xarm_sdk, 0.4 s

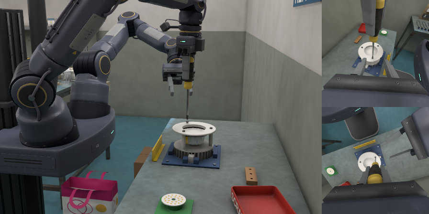R 432 67 251, -3 2 -100, 24 97 1, 29. L 404 130 183, 22 -79 -57, -96 -27 0, 52. Base. Camera 543 -1013 415, -17 95 -24, 98 18 0
right.set_servo_cartesian([431.6, 67.3, 251.5, 179.6, -2.0, 165.9])
right.set_gripper_position(222)
left.set_servo_cartesian([404.0, 130.3, 183.5, 179.9, -55.2, -74.5])
left.set_gripper_position(404)
base.move(0.0, 0.0, 0.0)

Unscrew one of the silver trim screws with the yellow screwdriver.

right.set_servo_cartesian([432.3, 68.7, 251.7, 179.8, -2.0, 108.5])
right.set_gripper_position(1)
left.set_servo_cartesian([404.1, 130.4, 183.4, 179.9, -55.2, -74.6])
